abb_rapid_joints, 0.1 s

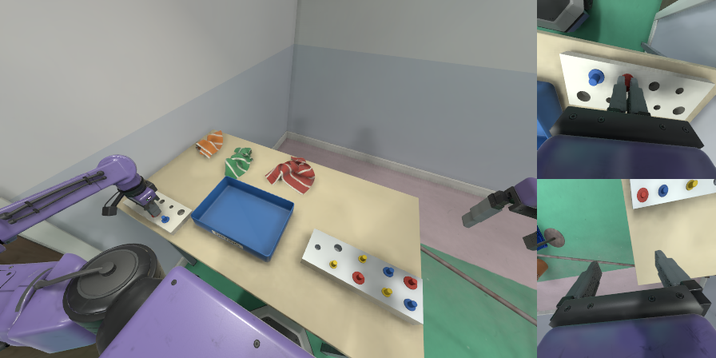R joints 152 47 34 97 -22 -101 59, 498 -311 1038, 0 0 -100, 0 100 0, 94. L joints 77 130 89 123 -62 -92 21, 230 556 838, -1 0 -100, -1 100 0, 9. Torso joints 675. Base. Head 28 48. Camera 120 37 1389, 59 31 -74, 47 -88 0
T_ROB_R: MoveAbsJ [151.7,46.9,34.0,96.6,-22.0,-101.3,59.2], vmax, fine, tool0;
T_ROB_R: g_MoveTo 94.0;
T_ROB_L: MoveAbsJ [77.0,129.5,88.8,122.9,-62.0,-91.5,21.0], vmax, fine, tool0;
T_ROB_L: g_MoveTo 9.1;
Set_torso [674.9];
Set_base [0.0,0.0,0.0];
Set_head [28.0,48.1];

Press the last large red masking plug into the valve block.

T_ROB_R: MoveAbsJ [151.7,47.0,34.0,96.7,-22.0,-101.3,59.2], vmax, fine, tool0;
T_ROB_L: MoveAbsJ [77.1,130.4,90.3,123.6,-61.0,-92.5,20.7], vmax, fine, tool0;
T_ROB_L: g_MoveTo 0.3;
